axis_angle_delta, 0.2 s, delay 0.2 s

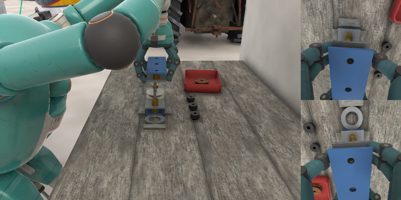R 456 -47 121, 0 1 -100, -100 -1 0, 52, tips 0 -35 145, 12 35 146, -12 35 146. L 455 68 121, -1 0 -100, 100 2 -1, 52, tips 0 34 145, 12 -35 147, -12 -35 147. Base. Camera 476 -784 385, -5 91 -42, 100 4 -2

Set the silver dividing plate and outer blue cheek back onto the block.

right position: -0.4 0.2 -1.0; rotation: 0.24 0.95 0.20 0.4; gripper: 3.7; thumb: 0.0 2.1 -0.5; index: 0.0 -1.7 -0.3; middle: 0.0 -1.6 -0.3
left position: -0.5 0.1 -1.1; rotation: 0.05 0.94 0.34 0.3; gripper: 3.7; thumb: 0.0 -2.0 -0.5; index: 0.0 1.6 -0.3; middle: 0.0 1.7 -0.3
